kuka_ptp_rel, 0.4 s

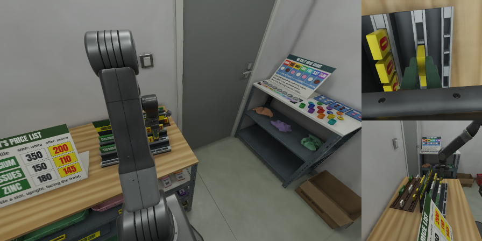R joints 9 40 95 0 45 -92, 503 -138 110, 0 0 -100, -99 13 0, 11. Torso joints 540. Base. Camera -91 -35 733, 68 -31 -66, -41 -91 0

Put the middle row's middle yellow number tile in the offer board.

PTP_REL {A1 0.02, A2 1.28, A3 0.22, A4 0.00, A5 -1.50, A6 -0.01}
GRIP(0.0)
